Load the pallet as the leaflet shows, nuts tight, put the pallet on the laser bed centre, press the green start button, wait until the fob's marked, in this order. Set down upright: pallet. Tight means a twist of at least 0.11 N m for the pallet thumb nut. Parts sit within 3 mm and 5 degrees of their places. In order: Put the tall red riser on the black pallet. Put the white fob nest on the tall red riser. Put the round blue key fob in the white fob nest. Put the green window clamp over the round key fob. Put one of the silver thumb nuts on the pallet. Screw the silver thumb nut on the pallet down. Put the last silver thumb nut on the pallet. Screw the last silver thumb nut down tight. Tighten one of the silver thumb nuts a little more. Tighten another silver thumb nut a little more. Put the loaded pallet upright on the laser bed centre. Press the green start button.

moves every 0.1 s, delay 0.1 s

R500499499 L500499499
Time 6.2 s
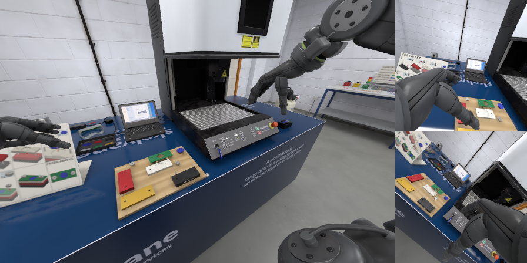C529 R551528341500600500445500583081t513490603i518589604m503590605r489590602l476588586e606512267 L425537316547562563577506437081t513510603i518411604m503411605r489410602l476412586e383539216 E466529

R500498499 L500498499
R500494498e500495500 L500494499e500495500
R500489498e500489500 L500489498e500489500
R501482498e500482500 L500482498e500482500
R501476498e500477501 L500477498e500478500
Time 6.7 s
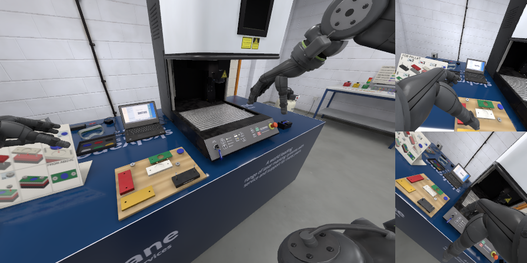C529 R551527341500600500445500583081t513490603i518589604m503590605r489590602l476588586e606512267 L425537316547562563577506437081t513510603i518411604m503411605r489410602l476412586e383540216 E466529

R500471499e499474501 L500471499e500474501
R500469499e498473501 L500469499e501473501
R500472499e499474501 L500471499e501474501
R500474499e500475500 L501474498e500475500
R500475498e500475500 L501475498e500475500
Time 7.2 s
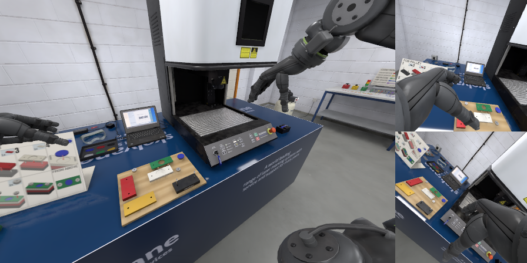C529 R551526341500600500445500583081t513490603i518589604m503590605r489590602l476588586e605512267 L425535317547562563577506437081t513510603i518411604m503411605r489410602l476412586e383539216 E466529

R500474498e500475500 L501474498e500475500
R500475498e500475500 L500475499e500476500
R500474499e500475501 L500474499e500476500
R500476499e500476501 L500476499e500476500
R501476499e500476500 L500476498e500477500
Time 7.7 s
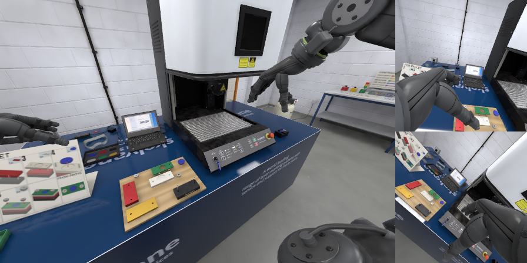C529 R550526341500600500445500583081t513490603i518589604m503590605r489590602l476588586e605512267 L425535317547562563577506437081t513510603i518411604m503411605r489410602l476412586e383539216 E466529

R501476498e500476500 L500476498e500477500
R500476498e500476500 L500476498e500476500
R500475498e500476501 L501475498e500476500
R500475499e500476501 L501475499e500476500
R500475499e500476500 L500476499e500476501
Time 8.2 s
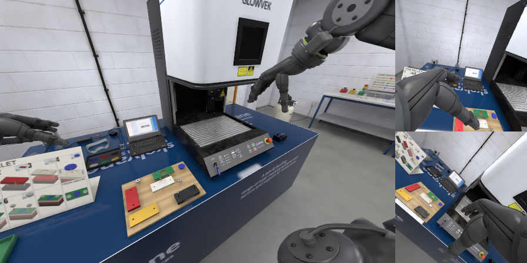C529 R551526341500600500445500583081t513490603i518589604m503590605r489590602l476588586e605512267 L425535316547562563577506437081t513510603i518411604m503411605r489410602l476412586e383539216 E466529

R500476499e500476500 L500476499e500476500
R500476498e500476500 L500476498e500477500
R500476498e500476500 L500476498e500477500
R501475498e500476500 L500476498e500476500
R501477498e501476500 L500477498e500477500
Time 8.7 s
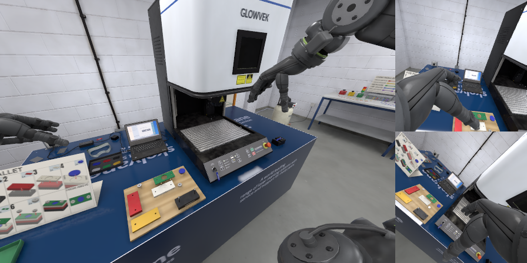C529 R550526341500600500445500583081t513490603i518589604m503590605r489590602l476588586e605512267 L425535316547562563577506437081t513510603i518411604m503411605r489410602l476412586e383539216 E466529

R500482498e502478499 L500481499e499478499
R500488499e502484500 L500488499e499485499
hold
L500498498
R500499498
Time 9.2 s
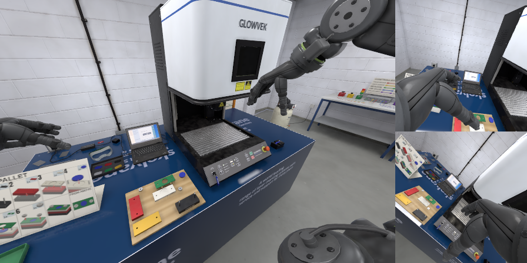C529 R551528341500600500445500583081t513490603i518589604m503590605r489590602l476588586e606512267 L425538316547562563577506437081t513510603i518411604m503411605r489410602l476412586e383539216 E466529

hold
hold
B501500500
B508500499
B520499496
B532498494
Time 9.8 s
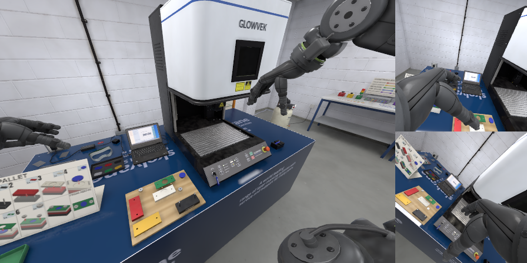C529 R550528341500600500445500583081t513490603i518589604m503590605r489590602l476588586e605512268 L425537317547562563577506437081t513510603i518411604m503411605r489410602l476412586e382539216 E466529

B541498493
B547498492
B550498491
B549498491
B544498492
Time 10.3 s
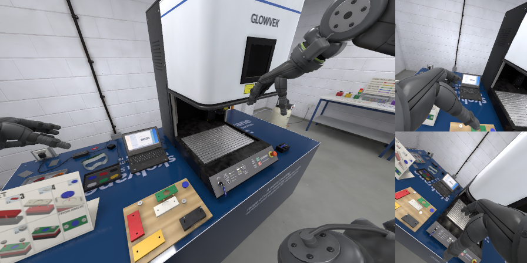C529 R551528341500600500445500583081t513490603i518589604m503590605r489590602l476588586e608512264 L425538316547562563577505437081t513510603i518411604m503411605r489410602l476412586e385539212 E466529

B536498494
B526499496
B513499498
hold
hold
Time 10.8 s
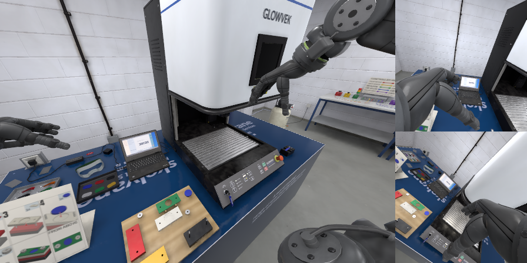C529 R551528340500600500445501583081t513490603i518589604m503590605r489590602l476588586e607512264 L426537315547562562577505437081t513510603i518411604m503411605r489410602l476412586e384539213 E466529

hold
hold
hold
hold
hold
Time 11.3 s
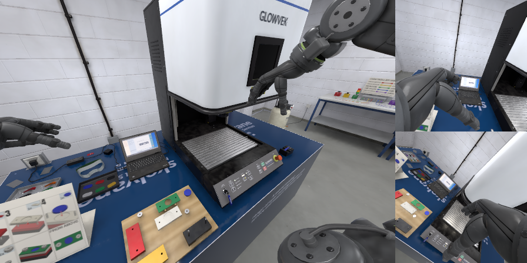C529 R550528341500600500445500583081t513490603i518589604m503590605r489590602l476588586e606512267 L425537317547562563577506437081t513510603i518411604m503411605r489410602l476412586e383539216 E466529

hold
hold
hold
hold
hold
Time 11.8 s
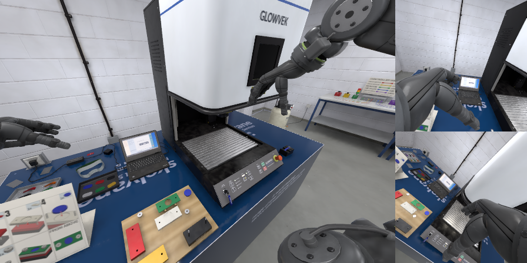C529 R551528341500600500445500583081t513490603i518589604m503590605r489590602l476588586e606512267 L425537316547562563577506437081t513510603i518411604m503411605r489410602l476412586e382539216 E466529

E505510
E515533
R501499497 E526558
E530569
E525557
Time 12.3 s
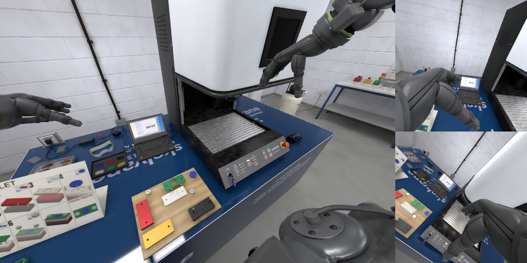C538 R558525339500600500450500587081t513490603i518589604m503590605r489590602l476588586e608509261 L431534323551562559573506432081t513510603i518411604m503411605r489410602l476412586e382536225 E470538

hold
hold
hold
hold
hold
hold
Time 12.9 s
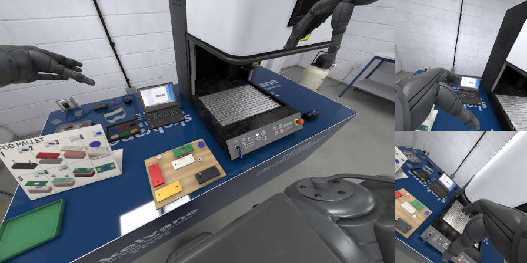C547 R565522336500600500457500590081t513490603i518589604m503590605r489590602l476588586e610506255 L438532329555562556568506427081t513510603i518411604m503411605r489410602l476412586e382533235 E474547

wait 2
Li501500500r500509501l500502501
Lm501500500r500536496l502520506
Li502500500m502500500r502554473l505545497
Lr502545457l506552473
Lr502521462l504533460
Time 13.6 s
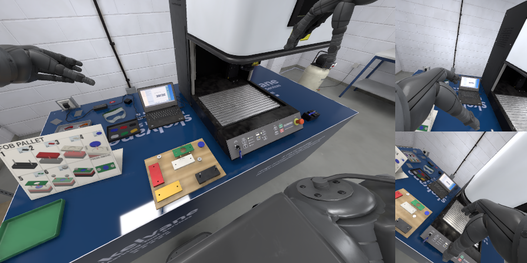C547 R565522336500600500457500590081t513490603i518589604m503590605r489590602l476588586e610506255 L438532329555562556568506427081t513510603i519411604m505411605r490457588l479446589e382533235 E474547

Ll502511468
Lr500500494l500500488
Ll500500496
Lr500500498
L500503500
L500508502500502499500r500500498
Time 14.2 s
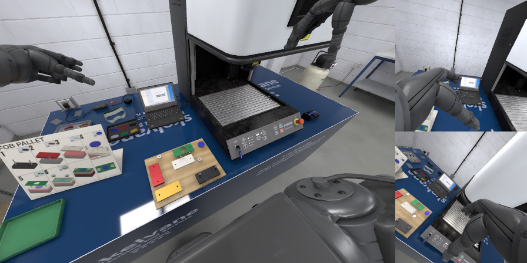C547 R565522336500600500457500590081t513490603i518589604m503590605r489590602l476588586e610506255 L438532329555562556568506427081t513511603i520411604m505411605r491467558l482468551e382533235 E474547

L501515505500503499500e498515505
L500522508500504499500e498522508
L501530510500504498500r500499499e497529508
L501536512501505497500e498534508
L501543512501506497500e498541506
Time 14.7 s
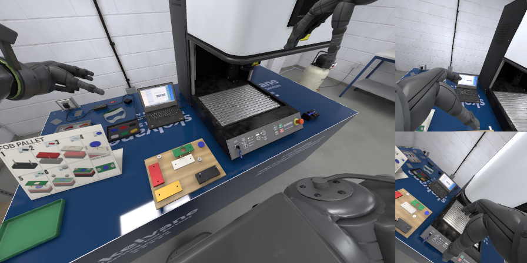C547 R565522336500600500457500590081t513490603i518589604m503590605r489590602l476588586e610506256 L438541333559561553564504423081t513511603i520411604m505411605r491467556l482468550e381540238 E474547

L501549511501506497500e500547504
L501556508501506496500e502553501
L501561506501505496500e504556497
L501566502501504496500e507558492
L501570498501503496500e509559485
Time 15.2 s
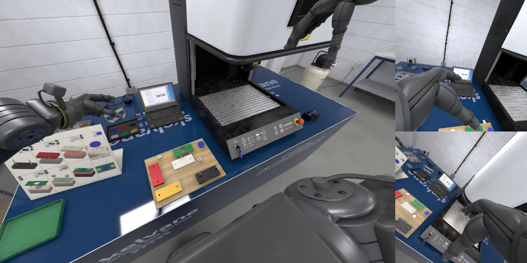C547 R565522336500600500457500590081t513490603i518589604m503590605r489590602l476588586e610506255 L439565338567557548557502418081t513511603i520411604m505411605r491466556l482468550e381561239 E474547

L501573492502503496500e512559478
L501575487e515558472
L501576481501501498500e518555466
L502576475e521551462
L503574469499499499500e523545457
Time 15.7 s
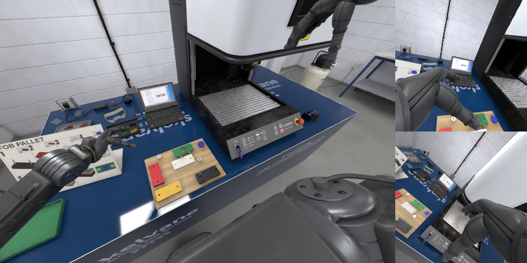C547 R565522336500600500457500590081t513490603i518589604m503590605r489590602l476588586e610506255 L440598333571553546554501416081t513511603i520411604m505411605r491466556l482468550e387587229 E474547

L504571465499498501500e524539455
L504567461e525532454
L505562459498499503500e524525454
L505556457497499503500e523518456
L505549458497499503500e522513459
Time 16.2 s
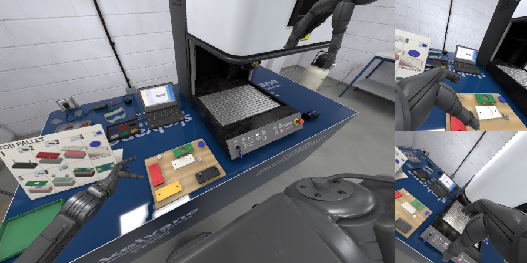C547 R565522336500600500457500590081t513490603i518589604m503590605r489590602l476588586e610506256 L441628318569555546555501417081t513511603i520411604m505411605r491466556l482468550e397604209 E474547

L505543460497500503500e520509463
L505535464497500503500e517505468
L505528470497500503500
L504521476498500503500
L503514483
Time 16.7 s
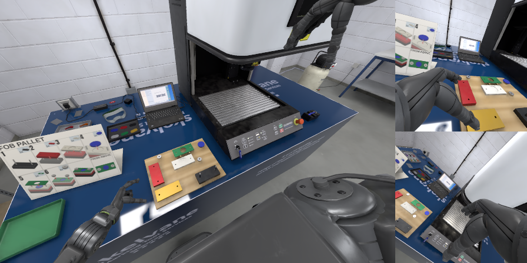C547 R565522336500600500457500590081t513490603i518589604m503590605r489590602l476588586e610506256 L443645302566560544556500417081t513511603i520411604m505411605r491466556l482468550e405608193 E474547

L501507490
L501503496
hold
hold
hold
hold
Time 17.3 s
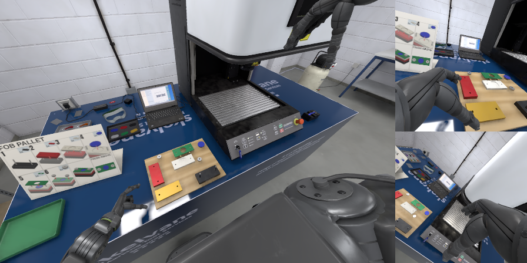C547 R565522336500600500457500590081t513490603i518589604m503590605r489590602l476588586e610506256 L443648299565561544556500417081t513511603i520411604m505411605r491466556l482468550e407608189 E474547

Rr500495501l500499500
Ri501500500m501500500r500472498l501485506
Ri502500500m502500500r501448478l504459500
Rr502453460l506447479
Rr501474458l504462462
Rr501493476l501485465
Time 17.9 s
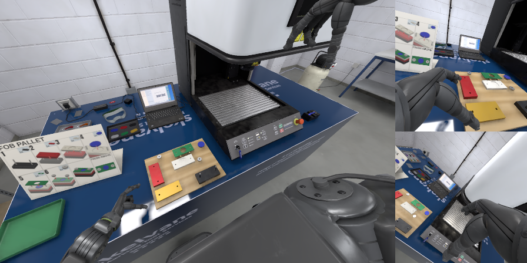C547 R565522336500600500457500590081t513490603i519589604m505590605r491540583l480547586e610506256 L443648299566561544556500417081t513511603i520411604m505411605r491466556l482468550e407608189 E474547

Rr500499493l501499484
Rr500500496l501500495
R500501499r500500498
R500506502499499498500l500500498
R500516507498498495500r500500498e503504512
